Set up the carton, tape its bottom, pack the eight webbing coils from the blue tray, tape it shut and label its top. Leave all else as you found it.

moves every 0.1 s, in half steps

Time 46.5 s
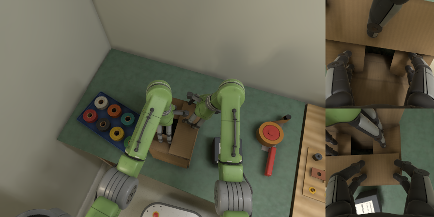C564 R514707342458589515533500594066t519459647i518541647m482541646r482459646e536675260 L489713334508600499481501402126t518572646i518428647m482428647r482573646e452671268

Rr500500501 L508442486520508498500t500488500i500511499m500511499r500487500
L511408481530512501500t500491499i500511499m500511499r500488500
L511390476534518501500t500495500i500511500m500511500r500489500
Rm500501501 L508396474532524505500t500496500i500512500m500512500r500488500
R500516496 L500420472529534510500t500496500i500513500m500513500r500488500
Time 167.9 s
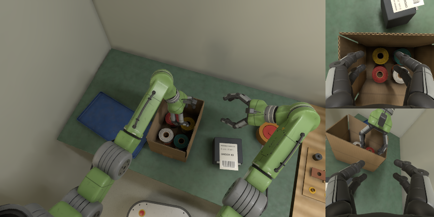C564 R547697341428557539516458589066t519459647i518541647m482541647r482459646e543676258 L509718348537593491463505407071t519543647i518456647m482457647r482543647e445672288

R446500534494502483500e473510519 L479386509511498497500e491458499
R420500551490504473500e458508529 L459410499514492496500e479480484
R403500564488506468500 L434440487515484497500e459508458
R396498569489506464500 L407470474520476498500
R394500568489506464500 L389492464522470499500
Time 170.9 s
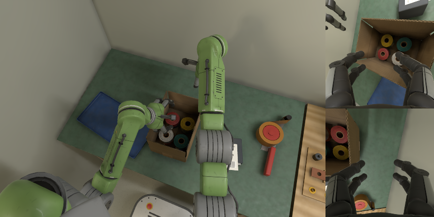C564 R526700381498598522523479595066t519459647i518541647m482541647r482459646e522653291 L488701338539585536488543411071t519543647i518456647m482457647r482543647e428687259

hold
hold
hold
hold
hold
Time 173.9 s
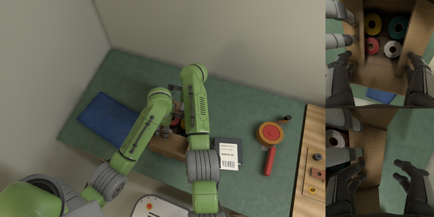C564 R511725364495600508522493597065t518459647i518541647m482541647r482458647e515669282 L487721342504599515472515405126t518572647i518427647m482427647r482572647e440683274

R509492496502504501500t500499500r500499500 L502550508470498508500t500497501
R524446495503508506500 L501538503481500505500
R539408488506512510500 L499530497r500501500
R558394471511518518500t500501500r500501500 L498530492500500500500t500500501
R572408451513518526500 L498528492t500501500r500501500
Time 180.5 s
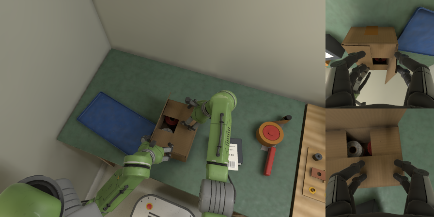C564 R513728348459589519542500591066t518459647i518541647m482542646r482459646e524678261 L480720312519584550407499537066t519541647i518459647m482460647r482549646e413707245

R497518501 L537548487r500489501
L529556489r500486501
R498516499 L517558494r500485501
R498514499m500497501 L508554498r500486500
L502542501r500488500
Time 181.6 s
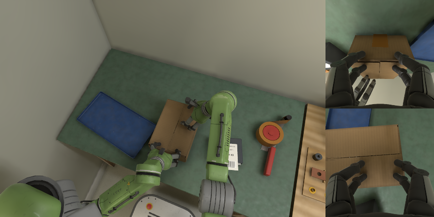C564 R513728348459589519542500591066t518459647i518541647m482541647r482459647e524678261 L486733310521584551407500538066t519541647i518459647m482460646r482540646e410709245

R500506500t500508500i500492500m500492500r500509500 Lr500492501
R506498497500500500500t500512500i500488500m500488500r500512500 Lr500493501
R524486491501492498500t500511500i500489500m500488500r500511500
R547476483503482495500t500504499i500493499m500494499r500506499
R576484472505468491500t500513497i500481495m500482495r500519495 Lm500499501r500495501
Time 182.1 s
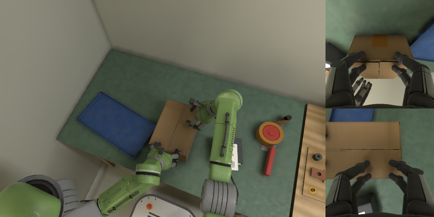C564 R519725345460590517534497594041t518471646i518528646m482529646r482471646e526677260 L486733310520584551407500538066t519541647i518459647m482459646r482539647e410709245

R597498463505454487500t500501500i500499500m500498500r500501500
R609508459505446482500t500506500i500492499m500492499r500507499
R613512456506444481500t500495501i500508502m500506502r500492502 Lr500496500
R614514455506442481500t500497501
R614514455506442481500
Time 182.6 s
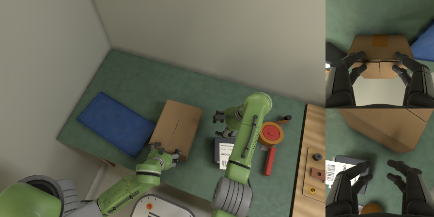C564 R548727333469595505484490598037t518473646i518526646m482526646r482473646e535676260 L486733310521584551407500538066t519541647i518459647m482460646r482540646e410709245

R614514455506442481500 Lr500496501
R613514452506442481500
R613514452505442480500m500501500 Lr500497501
R612516454505442480500
R614516455506442481500 Lm500497501
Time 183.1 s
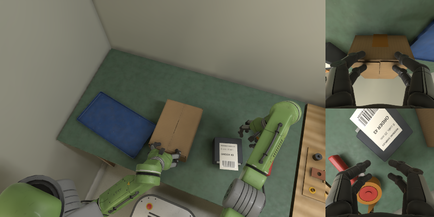C564 R578731320484599498435491575039t518472647i518528646m482528646r482472646e544680259 L486733310521584551407500538066t519541647i518459647m482460646r482540647e410709245

R612516454506442481500
R607514455506444481500 Lr500497501
R597512459506448481500
R573508468504462484500 Lm500496501
R547506483503476490500 Lr500498501
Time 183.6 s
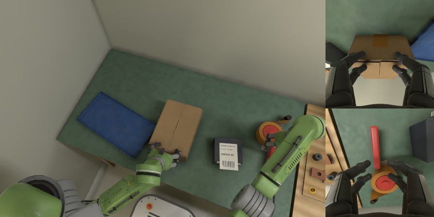C564 R601734310498600500409498542040t518472647i518528646m482528646r482472646e552687255 L486733310521584551407500538066t519541647i518459647m482460646r482540647e410709245

R522504494
R507500500499496497500
Re499518502
Lm500495502
hold
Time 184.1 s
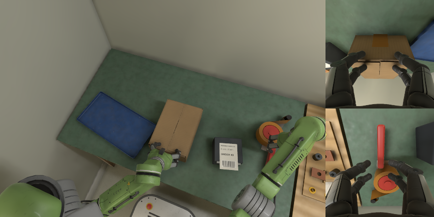C564 R604734309500600500407500537040t518472647i518528646m482528646r482472646e553689255 L486733310521584551407500538066t519541647i518459647m482460647r482540647e410709245

R499504502 Lm500494501
R497516501500502500500
R497530501
R497552501500504500500 Lm500493501
R498568503 Lr500499500
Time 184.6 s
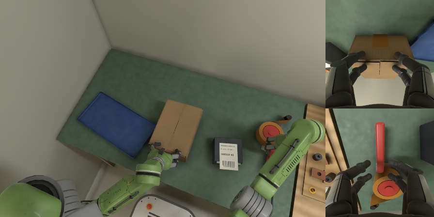C564 R604740309500600500408500539040t518472647i518528646m482528646r482472646e552692254 L486733310521584551407500538066t519541647i518459647m482460647r482540647e410709245

R498568503
R499554502 Lm500493500
R500534500501502498500
R500520500 Lm500492501
R499508502 Lm500492501
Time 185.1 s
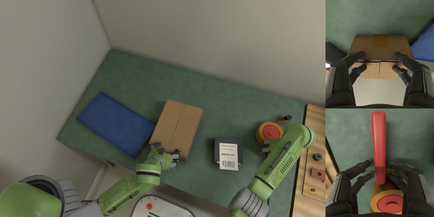C564 R604753310500600500408500540040t518472647i518528646m482528646r482472646e551696254 L486733310521584551407500538066t519541647i518459647m482460646r482540646e410709245

Lr500500501
R500500500
hold
hold
Lr500500502
R501500503 Lm500491501
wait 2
Lr500501501
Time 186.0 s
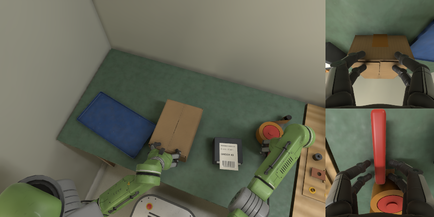C564 R604753310500600500408500540040t518472647i518528646m482528646r482472646e552696254 L486733310520584551407500537066t519541647i518459647m482459647r482540647e410709245

hold
Lr500502501
Rt500505500i500495500m500495500r500504500
hold
Rt500505500r500504500
Rt500505500i500495500m500495500r500504500 Lr500502501
Rt500505500i500495500m500495500r500504500
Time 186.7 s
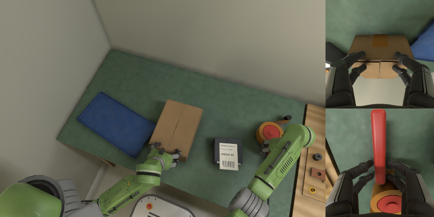C564 R604753310500600500408500540027t518479647i518522646m482522646r482477646e552696254 L486733310520584551407500537066t519541647i518459647m482459647r482540647e410709245

Rt500505500r500504500
Rt500505500i500495500m500495500r500504500 Lr500503501
Rt500505500i500495500m500495500r500504500 Lm500491501
Rt500501500i500500501m500501500r500504500
Ri500501500m500501500r500504501
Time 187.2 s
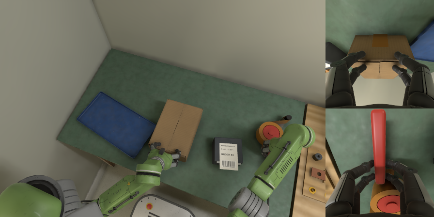C564 R604753310500600500408500540020t518483647i518519647m482520647r482483647e552696254 L486733310521584551407500537066t519541647i518459647m482459647r482540647e410709245

R500502500t500500499r500504500
Rt500503499i500497499m500498500r500501500
Rt500513495i500481493m500483494r500514494 Lr500503501
Rt500522490i500468485m500469485r500528485
Rt500528485i500460477m500461477r500537477 Lr500504501
Rm500463478e502506504
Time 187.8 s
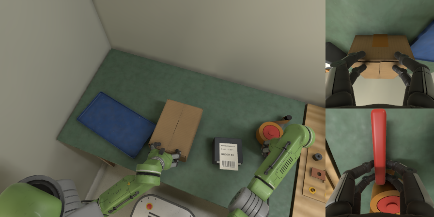C564 R604753310500600500408500540015t518485646i518517646m482517646r482485646e552696254 L486733310521584551407500537066t519541647i518459647m482459647r482541647e410709245

hold
Rr500536479
Rm500464479
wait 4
R498498503 Lr500504501
hold
hold
hold
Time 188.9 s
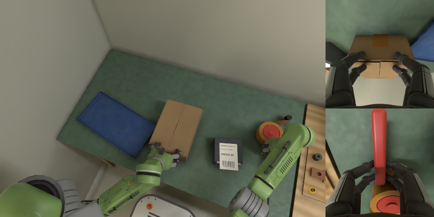C564 R604753310500600500408500540015t518485646i518517646m482517646r482485646e552696254 L486733310521584551407500537066t519541647i518459647m482459647r482541647e410709245

R500486500 Lm500492500
R497472501
R492450507500502504500
R483434518498506511500
R462426538495514520500 Lr500504501
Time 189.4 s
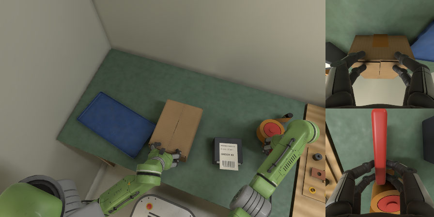C564 R603747311498600499409499541015t518486646i518517646m482517646r482485646e553692256 L486733310520584551407500537066t519541647i518459647m482459646r482541646e410709245

R440430556493522533500
R426436568490528541500
R418440571490530545500e526408559 Lm500492501
R412442569489532547500
R410440568489532547500e518424549
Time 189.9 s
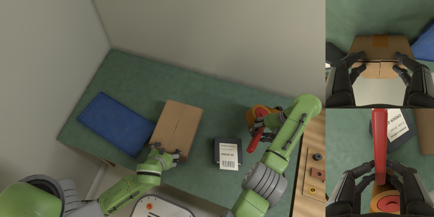C564 R582729327462592494427474564015t518486646i518517646m482517646r482485646e559669271 L486733310520584551407500537066t519541647i518459647m482459646r482541646e410709245

R409440563491532548500
R408438560491530548500
R406438559491530548500 L497516501
R406438559489532547500
R405438556489532547500 Lm500493501
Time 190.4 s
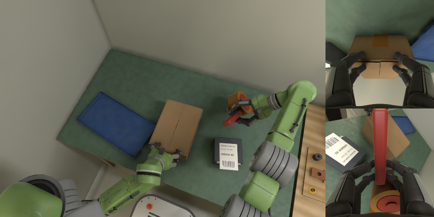C564 R557714343427568501462459583015t518486646i518517646m482517646r482485646e561655281 L486733310521584551407500537066t519541647i518459647m482458646r482541646e410710245

R408436556489530547500
R408436556490530550500
R410434557490530550500
R412434558488530549500
R412432560488528549500
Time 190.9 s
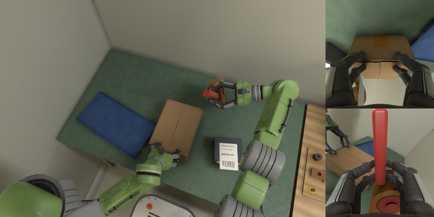C564 R535698357408537515500461592015t518486646i518517646m482516646r482485646e554659282 L486733310521584551407500537066t519541647i518459647m482458646r482541646e410710245

R414434561489528547500 Lr500504502
R419440560488528544500
R434466550490524538500
R450496538492518530500 Lm500494501
R469530522495510518500
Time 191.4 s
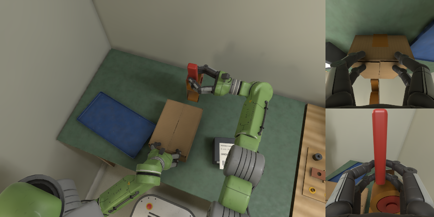C564 R514685372406503535534479592015t518486646i518517646m482517646r482485646e544666281 L486733310520584551407500537066t519541647i518459647m482458647r482540647e410710246

R483552509496504507500 Lm500495501
R492550502498502503500 Lr500506501
R495532501499502502500
R497514501 Lm500495501
hold
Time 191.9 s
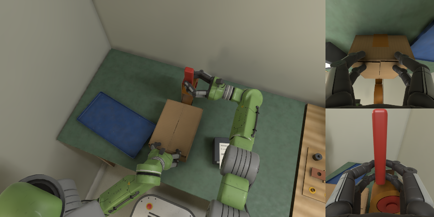C564 R512695374407500537537483591015t518486646i518517646m482517646r482485646e543670283 L486733310521584551407500537066t519541647i518459647m482459647r482541647e410710245

hold
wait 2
R501498498
Ri500461476r500535480 Lm500495500
R501500498 Lr500505500
hold
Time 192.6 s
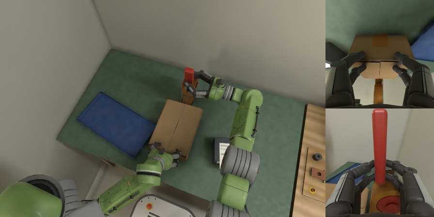C564 R512696374407500537537483591015t518486646i518517646m482516646r482485646e543670283 L486733310521584551407500537066t519541647i518459647m482459647r482541646e410710245

R500498500
Lr500505501
R498500496497500501500
R494502490492500502500e495512488
R488504484484500507500e490524478
R484504479479500509500e485534470
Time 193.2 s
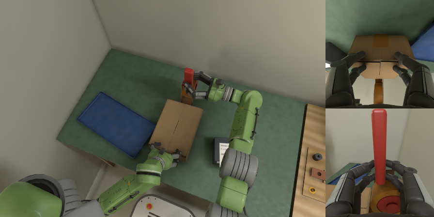C564 R511696372407500538537489592015t518485646i518517646m482517646r482486645e542673280 L486733310521584550407500538066t519541647i518459647m482459646r482541646e410709245

R487496479480500507500m500462478r500533481e486534469
R491478483488500505500m500460477r500530482e489528475 Lr500504502
R494460490i500462477r500528484e492520482
R495454493496500502500e495510485 Lm500496501
R495458485502500501500
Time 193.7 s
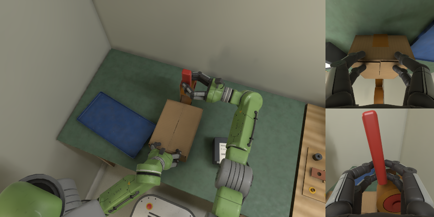C564 R509690369407500538538496592015t517485646i518516646m482521647r482490645e539679274 L486733310520584551407500537066t519541647i518459647m482458646r482541646e410709245

R488466472509500496500
R483478461517500494500
R480488454521500491500
R480498451524498491500 Lm500496501
R480502451524498491500
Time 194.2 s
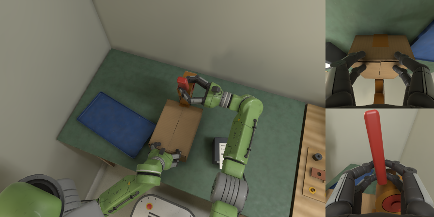C564 R505685359408500538537475590015t517485646i518516646m482520647r482489645e535685264 L486733310520584551407500538066t519541647i518459647m482459647r482541647e410709245

R481508452524498491500m499458476
R480510454524500491500
R480512451520500493500
R479512449515498495500 Lm500496501
R478510446511498497500
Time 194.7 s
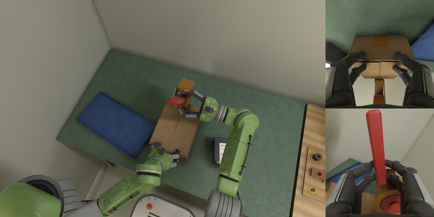C564 R500687348408500538534455582015t517485646i518516646m482519646r482488645e530693251 L486733310521584551407500538066t519541647i518459647m482459647r482541647e410709245

R478510446508498498500 Lm500496501
R476510445506500497500
R476508445506500497500
R476508445505498499500
R478508446505498499500
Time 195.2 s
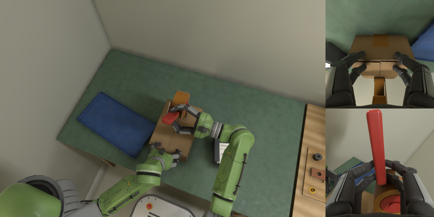C564 R494689332408500539532446578015t517485646i518516646m482519646r482488645e524698237 L486733310521584551407500538066t519541647i518459647m482459647r482541647e410709245

R480508451505498499500
R484508463503498499500
R490506478500498500500
Lm500496500r500503501
hold
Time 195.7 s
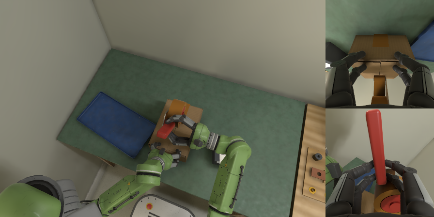C564 R490690323407500538531442575015t517485646i518516646m482519646r482488645e521700228 L486733310521584551407500538066t519541647i518459647m482459647r482541647e410709245

hold
R498502499499500502500 L496506502
R497502494t502528485i499462477m499460476r499529484 L496494502r500503500
R495502488500500500500i499462477m499460476r499529484 L495474504
R493502484i499462477m499460476r499529484 L488458509491500499500m500501500r500501500
